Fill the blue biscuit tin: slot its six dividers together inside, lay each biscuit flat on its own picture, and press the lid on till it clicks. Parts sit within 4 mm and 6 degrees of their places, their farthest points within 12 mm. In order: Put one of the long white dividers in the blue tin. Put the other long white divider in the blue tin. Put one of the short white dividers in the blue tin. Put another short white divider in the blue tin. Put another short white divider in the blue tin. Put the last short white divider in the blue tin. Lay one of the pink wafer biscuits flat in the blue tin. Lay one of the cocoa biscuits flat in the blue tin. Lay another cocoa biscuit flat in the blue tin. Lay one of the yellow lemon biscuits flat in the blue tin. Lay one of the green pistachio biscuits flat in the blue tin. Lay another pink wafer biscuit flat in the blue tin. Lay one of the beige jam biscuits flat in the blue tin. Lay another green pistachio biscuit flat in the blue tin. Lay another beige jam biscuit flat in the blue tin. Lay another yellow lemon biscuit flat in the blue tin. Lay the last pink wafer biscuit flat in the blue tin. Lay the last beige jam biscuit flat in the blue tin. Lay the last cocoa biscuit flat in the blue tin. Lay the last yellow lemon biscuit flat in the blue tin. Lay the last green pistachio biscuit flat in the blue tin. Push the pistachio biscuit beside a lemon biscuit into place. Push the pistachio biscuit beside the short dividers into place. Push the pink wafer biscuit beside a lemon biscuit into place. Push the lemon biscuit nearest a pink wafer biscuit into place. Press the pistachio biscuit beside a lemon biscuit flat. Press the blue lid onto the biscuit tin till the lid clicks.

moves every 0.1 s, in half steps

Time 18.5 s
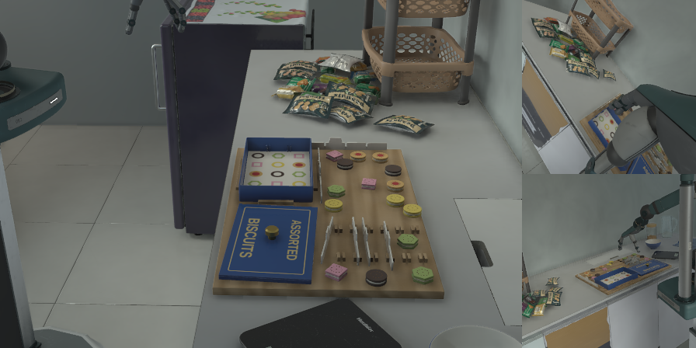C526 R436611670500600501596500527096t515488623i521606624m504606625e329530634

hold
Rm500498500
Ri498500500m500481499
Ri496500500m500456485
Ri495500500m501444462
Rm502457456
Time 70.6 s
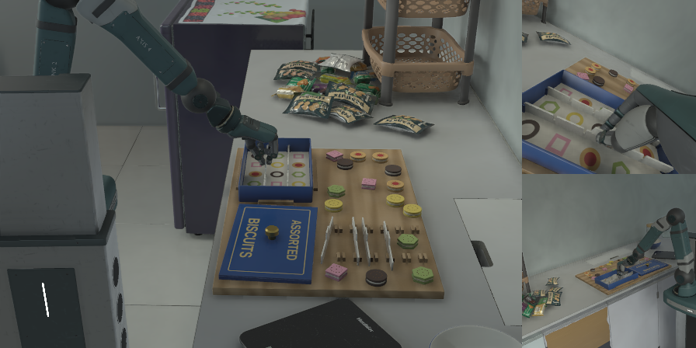C526 R499681639514595528598489486000t515540624i516553626m506545565e401574612

R500512500
R500510500
Rt500506498i501494498
Rt500502500i500498500
R500500500t500499500i500501500
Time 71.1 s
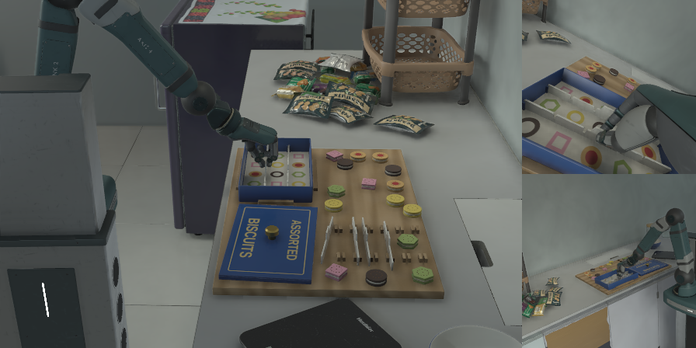C526 R499683639514595528598489486000t515540624i516554626m506545565e402574613

Rt500497500i500503500
R500498500t500495500i499505500
R500490500t500489499i499511499m500499503
R500476500t500493500i499508499m500499505
R500452500m500501504
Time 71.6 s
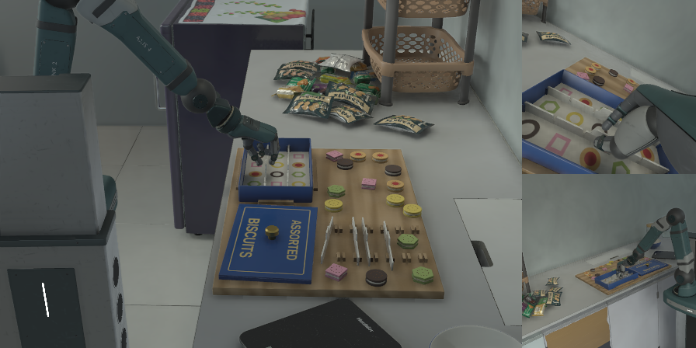C526 R499681638514595528598489486007t515531624i515562625m506544568e400574612

R500438500m500501504
R500452500m500500502
R500480500m500500502
Ri500499500m500500502
hold
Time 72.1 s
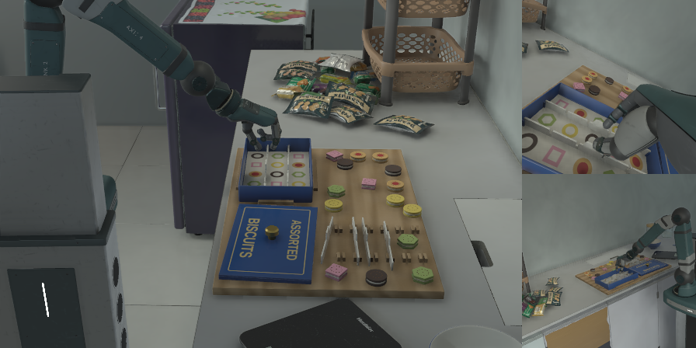C526 R499672638514595528598489486009t515530624i515564625m507545572e394573611

Rm500500502
B496500499
Rm500499501 B488500499
Rm500499501 B478500498
B469500497
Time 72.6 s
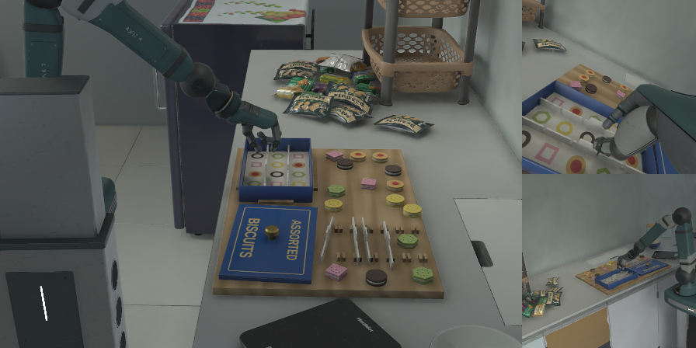C526 R499672634514595528598489486008t515530624i515563625m507544574e394573606

B461500495
B453500494
B446500493
B441501493
B436501492
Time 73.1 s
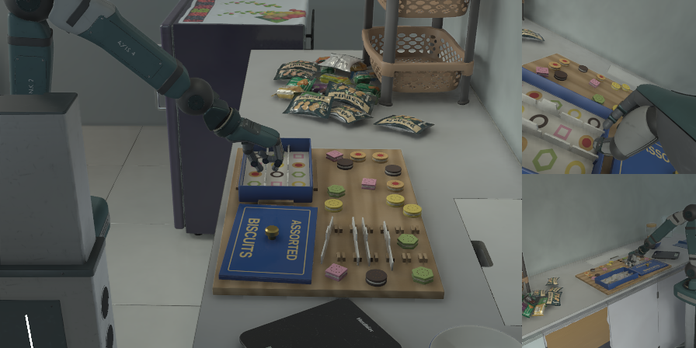C526 R500672607515595527598489484008t515530624i515563625m507543574e394573581

B431501493
B428500493
B427501492
B427501491
B427501492
